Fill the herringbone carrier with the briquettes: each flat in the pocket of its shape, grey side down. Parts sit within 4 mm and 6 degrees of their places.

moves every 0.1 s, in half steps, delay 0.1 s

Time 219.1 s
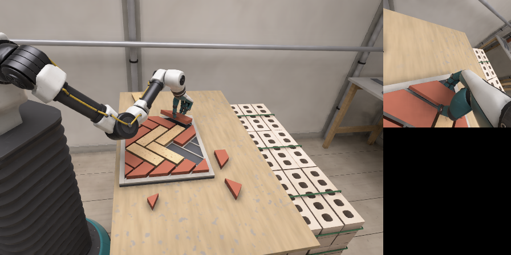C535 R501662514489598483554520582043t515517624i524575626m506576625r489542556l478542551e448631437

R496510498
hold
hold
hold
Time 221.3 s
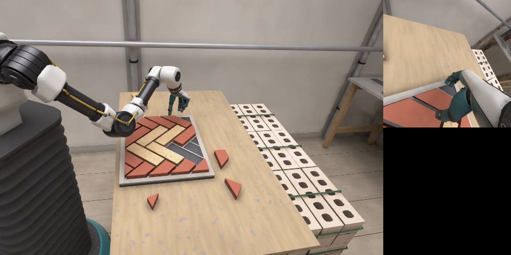C535 R493657522489598486561518577073t515502625i524591626m506591625r490540561l478540555e440634447

R415494570506522494500r500500502l501499504
R415498570504524494500r500500502l500500502
R412498572504524494500r500500502
R414498572507522492500t500501500r500500502l500500501
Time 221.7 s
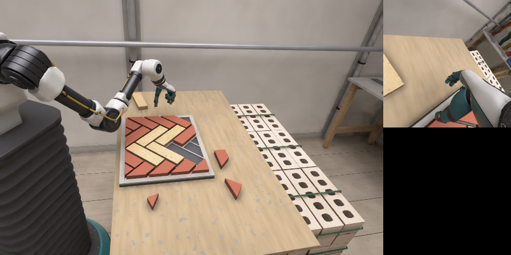C535 R475657537491599492574512566075t515502625i524591626m506591625r490540564l478539559e421637462

R415498570507522492500r500500502
R415500570505524492500
R415504570505524492500
R419512566505522492500
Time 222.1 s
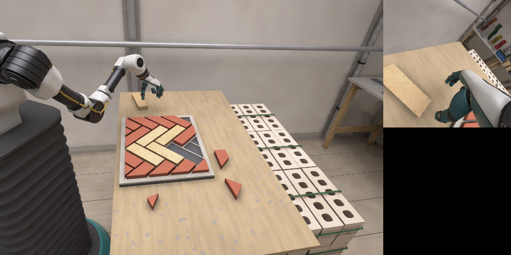C535 R458657552495600497585506553074t515502625i524591626m506591625r490540566l478539560e402633474

R430520557503518492500
R445522544502514494500
R460516529502510496500
R479508512
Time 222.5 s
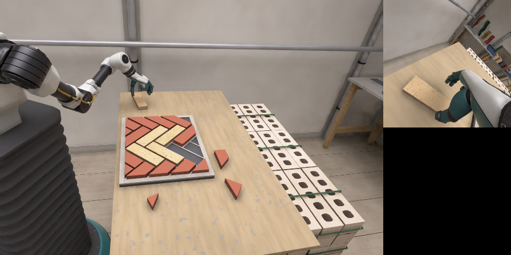C535 R445661564500600499591501542074t515502625i524591626m506591625r490540566l478539560e393628480

R492500503
hold
hold
hold
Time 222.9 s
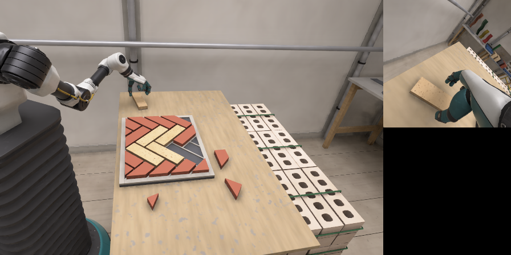C535 R443662565500600499591500541074t515502625i524591626m506591625r490540566l478539560e393628480

hold
R498498496
hold
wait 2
R496510498t500504500i500497500m500495500
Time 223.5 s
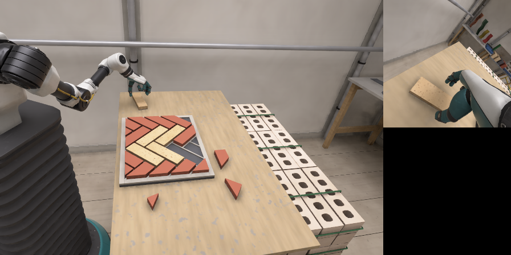C535 R443662565500600499591500541074t515502625i524591626m506591625r490540566l478539560e393628480

R496526498
R498534496502502500500i500497500m500495500
R498530498t500504500i500497500m500495500
R496522498i500497500m500495500
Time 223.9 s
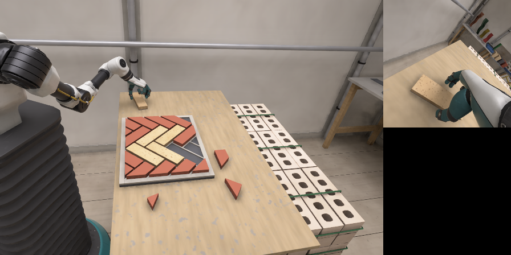C535 R443668565500600500591500541066t515506625i524588626m506586625r490540566l478539560e393629479

R496516498t500503500i500497500m500495500
Rt500503500i500496500m500495500
Rt500503500m500495500
Rt500504500i500496500m500495500
